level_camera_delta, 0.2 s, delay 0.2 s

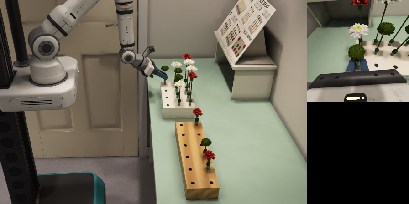R 69 841 1585, 80 58 17, 21 0 -98, 13. Base. Camera 1750, 1 53 85, 100 -2 0

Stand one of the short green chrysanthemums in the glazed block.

R502526501500500504487 B500500500
